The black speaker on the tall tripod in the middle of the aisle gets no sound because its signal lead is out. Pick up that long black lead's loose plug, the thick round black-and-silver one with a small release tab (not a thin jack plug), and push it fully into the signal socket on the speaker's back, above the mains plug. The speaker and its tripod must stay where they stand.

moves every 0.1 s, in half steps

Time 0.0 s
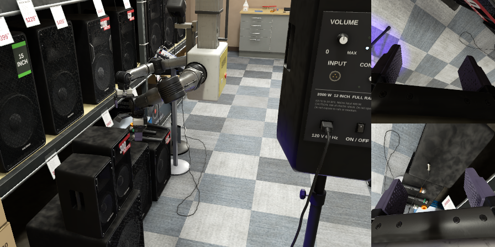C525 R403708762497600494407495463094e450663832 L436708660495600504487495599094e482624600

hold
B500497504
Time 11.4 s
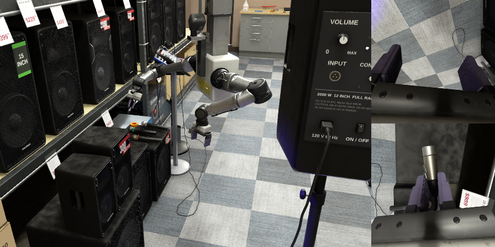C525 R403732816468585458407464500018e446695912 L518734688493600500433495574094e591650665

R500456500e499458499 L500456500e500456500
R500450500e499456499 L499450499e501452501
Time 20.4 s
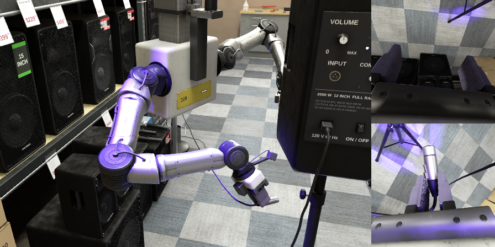C525 R555667465552585491543465417018e449630457 L613668626503600494466495406094e600584700

R500498497
hold
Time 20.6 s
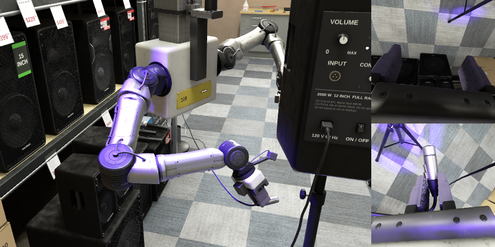C525 R555667465552585491543465417018e449630457 L613668626503600494466495406094e600584700

hold
hold
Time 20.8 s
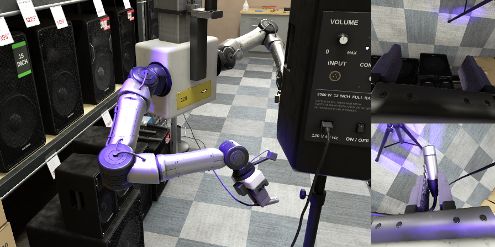C525 R555667465552585491543465417018e449630457 L613668626503600494466495406094e600584700

hold
hold
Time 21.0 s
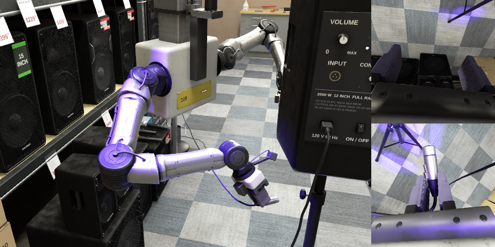C525 R555667465552585491543465417018e449630457 L613668626503600494466495406094e600584700

L501500499
hold
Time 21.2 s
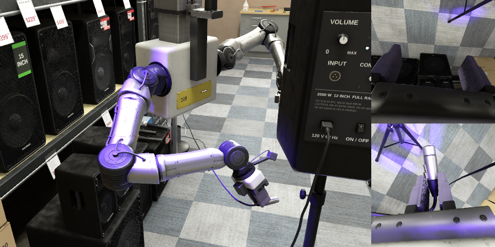C525 R555667465552585491543465417018e449630457 L613668626503600494466495406094e600584700

hold
R501478496499492496500
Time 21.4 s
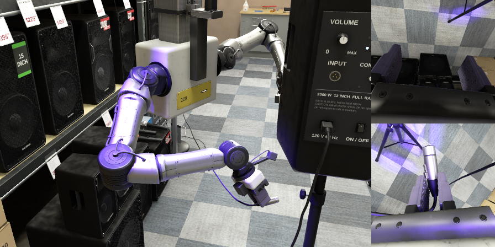C525 R555667465552585491543465417018e449630457 L613668626503600494466495406094e600584700

R500456492497484489500
R497432486496478482500
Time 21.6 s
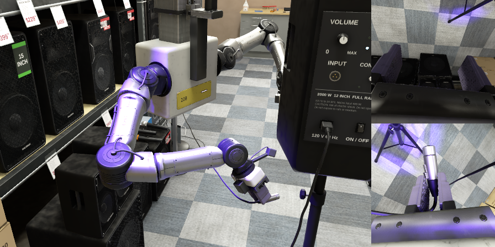C525 R555662464556583493546462419018e448628457 L613668626503600494466495406094e600584700

R493416484496472479500
R494408483494470477500
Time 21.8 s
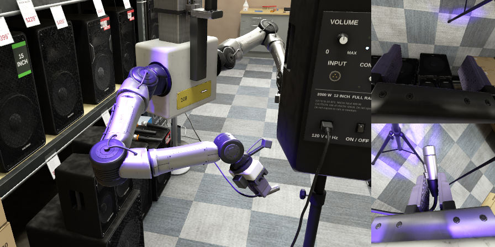C525 R554656463561579496549459423018e444625456 L613668626503600494466495406094e600584700

R494408483494468475500
R496408484494468475500
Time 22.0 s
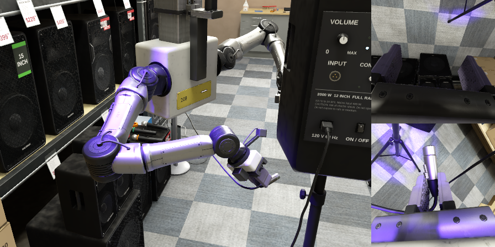C525 R554647461567574502553453429018e440622456 L613668626503600494466495406094e600584700

R494406483494468475500
R494406483494470477500
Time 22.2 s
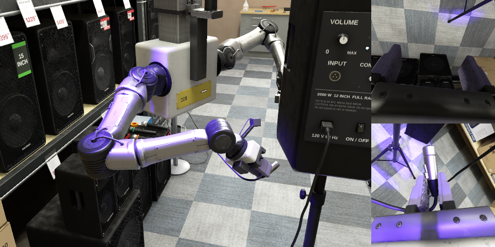C525 R553637460573567508556447437018e438619456 L613668626503600494466495406094e600584700

R494406483494470477500
R493406484494468475500
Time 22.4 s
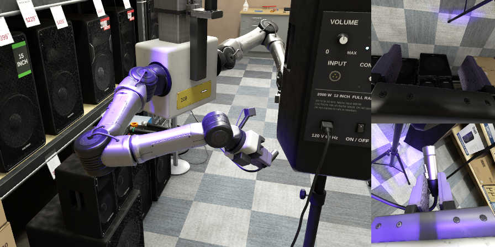C525 R552627458577562515558441444018e437617456 L613668626503600494466495406094e600584700

R493408484494468475500
R491408483494468475500
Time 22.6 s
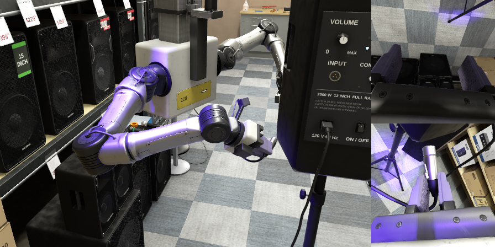C525 R551615457581553525558433453018e437616456 L613668626503600494466495406094e600584700

R493406484494468475500
R491406483493470476500e524486493
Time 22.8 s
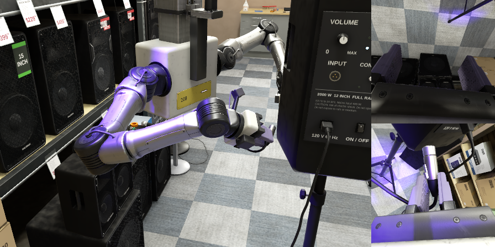C525 R550606455582546534557427461018e439616455 L613668626503600494466495406094e600584700

R493406484493470476500
R499410484494468475500
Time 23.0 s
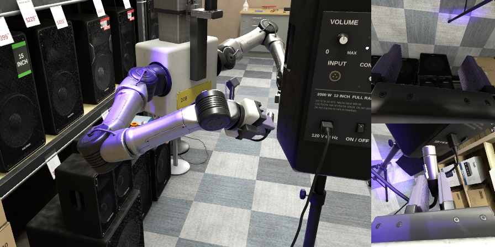C525 R549596454582540542554422469018e442614455 L613668626503600494466495406094e600584700

R507416487494468475500
R520426491494470475500
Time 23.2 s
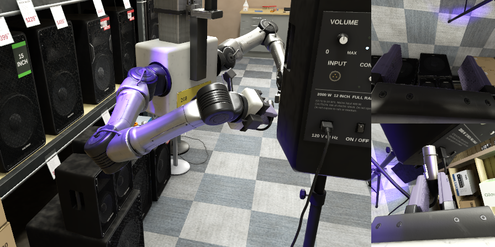C525 R550589453580535549551418474018e448614454 L613668626503600494466495406094e600584700

R534436494493470476500
R551446500493470476500
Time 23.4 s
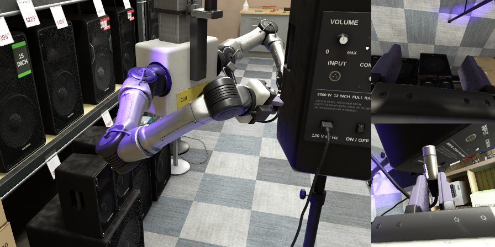C525 R552582453577529557546413481018e456613453 L613668626503600494466496406094e600584700

R562456505494472475500
R557468505496476479500
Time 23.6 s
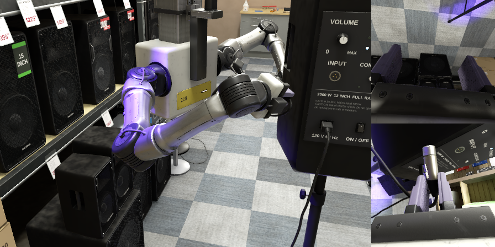C525 R558577453573524565540409488018e467612453 L613668626503600494466495406094e600584700

R544480504496484484500
R524490501497492492500
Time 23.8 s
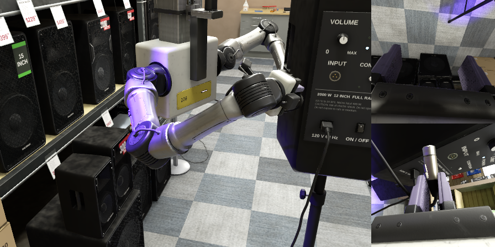C525 R564574454568519570534406492018e474611454 L613668626503600494466496406094e600584700

hold
hold
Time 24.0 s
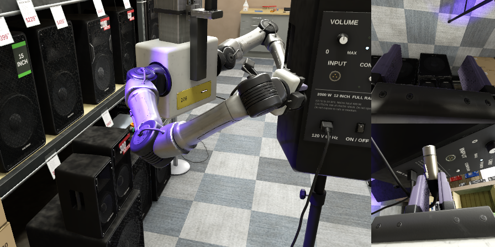C525 R566573454567518572532406493018e476611454 L613668626503600494466495406094e600584700

hold
hold
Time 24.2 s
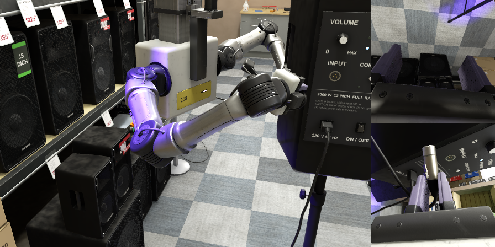C525 R566573454567518572532406493018e476611454 L613668626503600494466495406094e600584700

hold
R511498494496508501500
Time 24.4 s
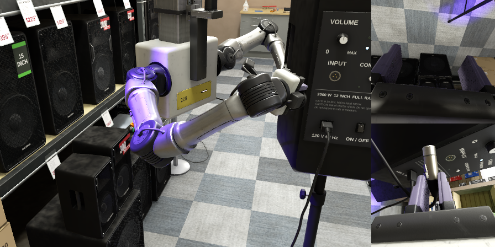C525 R566573454567518572532406493018e476611454 L613668626503600494466495406094e600584700

R524496493493516501500
R537494491490524501500
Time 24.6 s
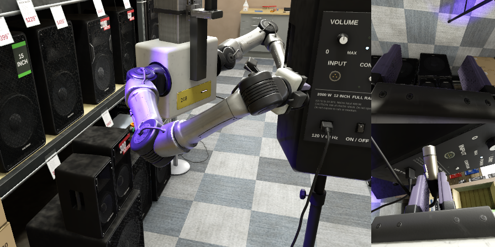C525 R568573454571520568533406494018e476610454 L613668626503600494466495406094e600584700

R545494489489530503500
R549492490489532503500
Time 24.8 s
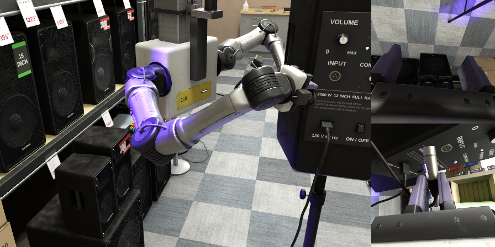C525 R573572453577523559533406494018e477608454 L613668626503600494466495406094e600584700

R551492491487534501500
R551492491486534503500
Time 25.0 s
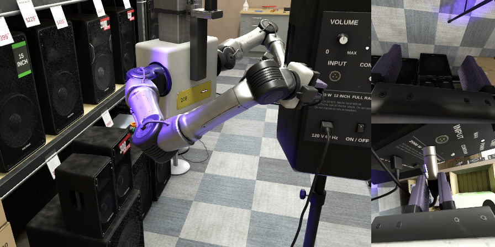C525 R577572452582525552533406494018e478606455 L613668626503600494466495406094e600584700

R549492493486532503500
R544492498487528501500
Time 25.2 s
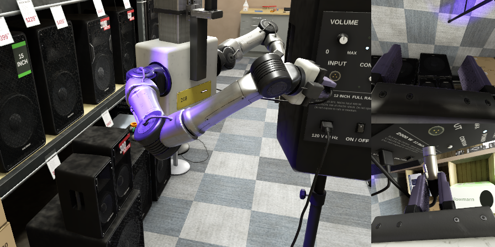C525 R583571452587529540534406494018e479604455 L613668626503600494466495406094e600584700

R535494504492524500500
R523496511494514500500
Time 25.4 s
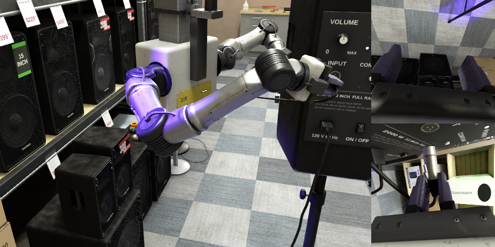C525 R588570452591531529534406494018e480602455 L613668626503600494466495406094e600584700

R513498518e499490499
R507498518
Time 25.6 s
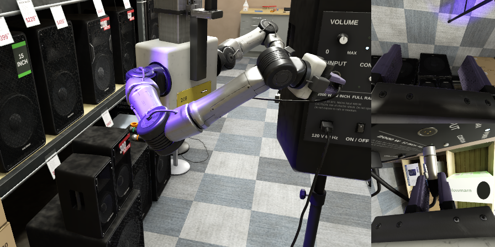C525 R590570454591531527534406494018e481601455 L613668626503600494466495406094e600584700

R503498514
hold
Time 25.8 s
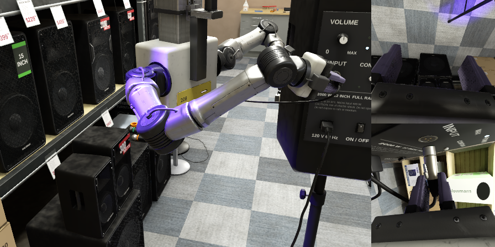C525 R590570456591531527534406495018e481600455 L613668626503600494466495406094e600584700

R500500500
hold
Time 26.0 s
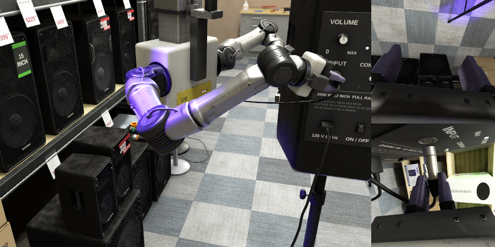C525 R590570456591531527534406495018e481600455 L613668626503600494466495406094e600584700

hold
hold
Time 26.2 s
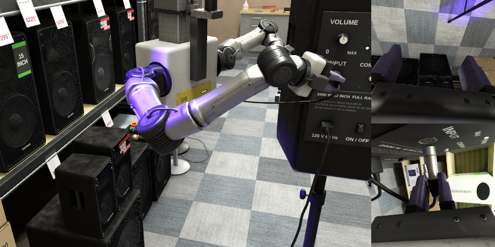C525 R590570456591531527534406495018e481600455 L613668626503600494466495406094e600584700

hold
R499502501
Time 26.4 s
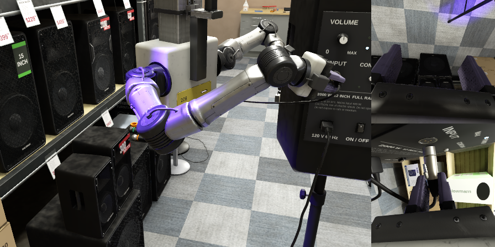C525 R590570456591531527534406495018e481600455 L613668626503600494466495406094e600584700

R499502504
R500502506
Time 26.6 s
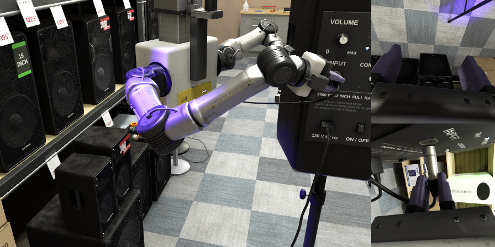C525 R590570457591531527534406495018e480600455 L613668626503600494466495406094e600584700

R503500508
R501500510
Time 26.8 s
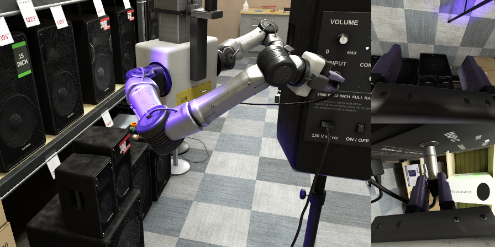C525 R590570458591531527534406495018e481600455 L613668626503600494466495406094e600584700

R501500510
R501500507
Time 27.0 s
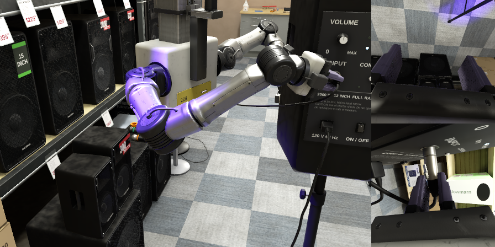C525 R591570459591531527534406494018e481600455 L613668626503600494466495406094e600584700

R503500508
R504498510
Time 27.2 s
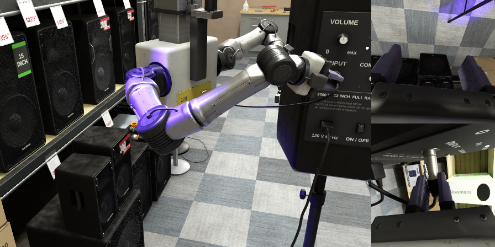C525 R591570460591531527534406494018e481600455 L613668626503600494466495406094e600584700

R504498510
R503498508
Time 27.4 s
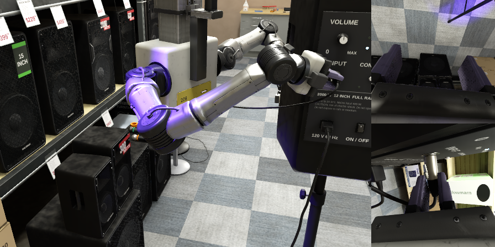C525 R591570461591531527534406494018e481600455 L613668626503600494466495406094e600584700

R503500508
hold
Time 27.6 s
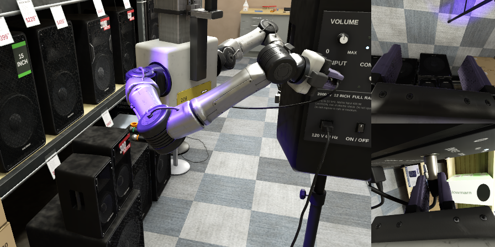C525 R591570461591531527534406494018e481600455 L613668626503600494466495406094e600584700

hold
R500504500
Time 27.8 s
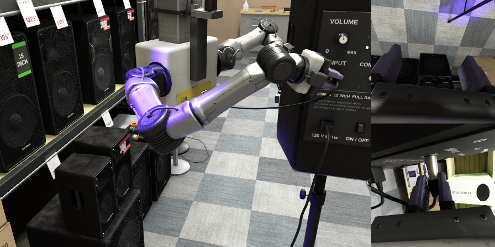C525 R591570462591531526534406494018e481600455 L613668626503600494466495406094e600584700

R499502496
R499502493
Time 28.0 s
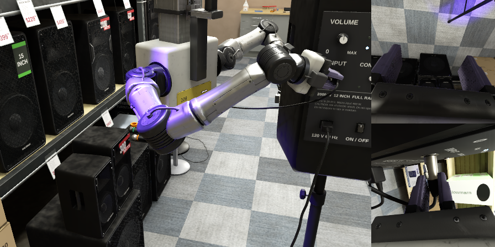C525 R591570461591531527534406494018e481600455 L613668626503600494466495406094e600584700

R499502490
hold
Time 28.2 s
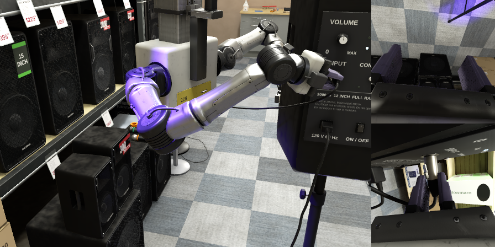C525 R591570461591531527534406494018e481600455 L613668626503600494466495406094e600584701

hold
hold
R499500496
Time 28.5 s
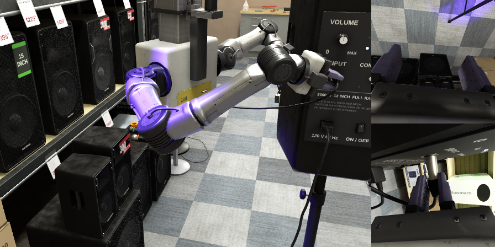C525 R591570461591531527534406494018e481600455 L613668626503600494466495406094e600584700

R499500499497500500518
hold
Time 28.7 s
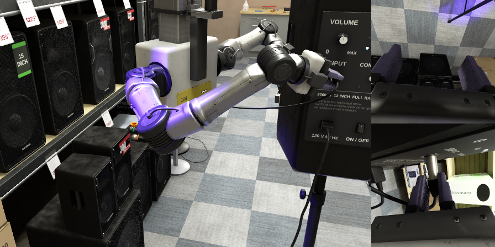C525 R591570461591531527533406494018e481600455 L613668626503600494466495406094e600584700

R500502497
hold
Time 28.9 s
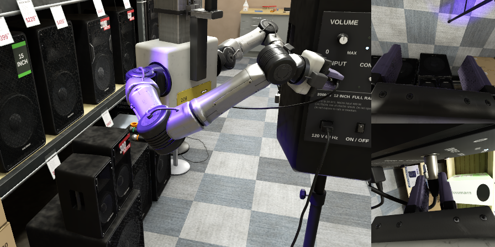C525 R591570461591531527534406494024e481601455 L613668626503600494466495406094e600584700

hold
hold
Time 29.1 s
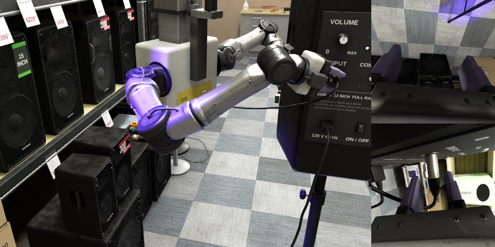C525 R591570461591531527534406494036e481601455 L613668626503600494466495406094e600584700

R497498500
R484494504
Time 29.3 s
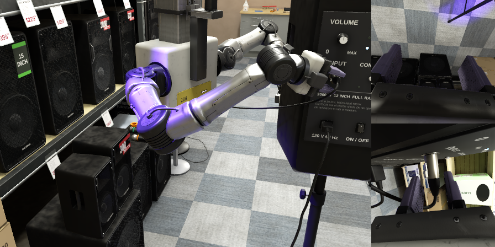C525 R591570461591531527534406495036e481600455 L613668626503600494466495406094e600584700

R472488509
R455484511
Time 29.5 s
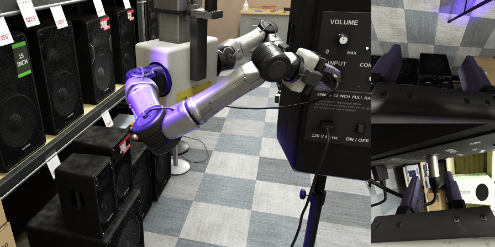C525 R587568462591531527534406495036e478600454 L613668626503600494466495406094e600584700

R443478514500500500508
R438466514
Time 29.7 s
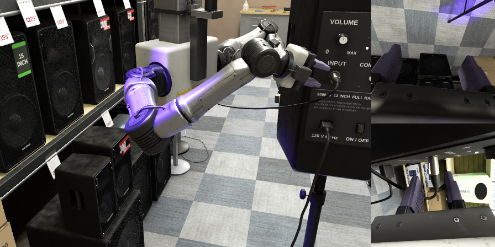C525 R582567463591531526533406495036e473600453 L613668626503600494466495406094e600584700

R439454513501500501526
R439436510
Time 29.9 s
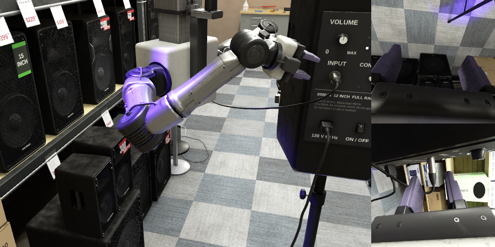C525 R576562465591531526534406494037e469598453 L613668626503600494466495406094e600584700

R441428506500500500533
R452436503
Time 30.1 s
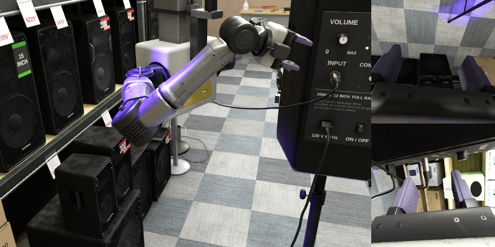C525 R569554466591531526534406494055e466594453 L613668626503600494466495406094e600584700

R467454502
R483476503
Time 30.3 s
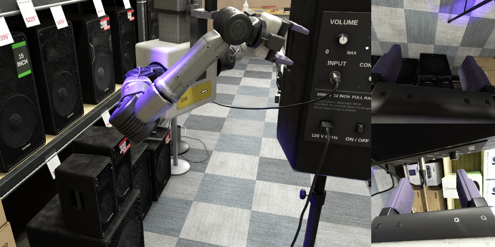C525 R565548466591531526534406494070e464591453 L613668626503600494466495406094e600584700

hold
R500500500
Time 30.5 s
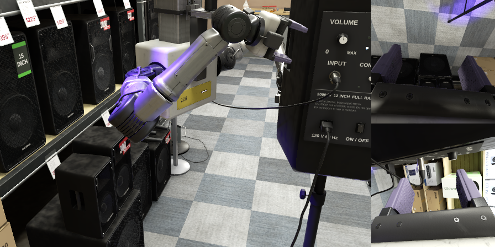C525 R564548466591531526534406494070e464591453 L613668626503600494466495406094e600584700

hold
hold
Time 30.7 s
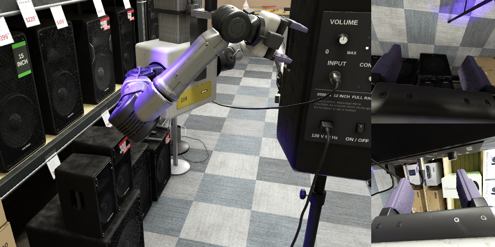C525 R564548466591531526534406494070e464591453 L613668626503600494466495406094e600584700

hold
hold
